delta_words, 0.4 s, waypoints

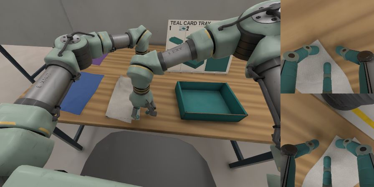R 4 446 277, 0 100 0, -100 0 5, 40, tips 0 -28 147, 24 14 147, -24 14 147. L 7 446 511, 1 100 0, 100 -1 -1, 40, tips 0 28 147, 24 -14 147, -24 -14 147. Base. Head 9 49. Camera 1273, 0 75 66, 100 0 0

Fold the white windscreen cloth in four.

R left 2 down 14 away 2 open 1t500500500i500500500m500500500 L down 14 open 1t500500500i500500500m499500500 E501500
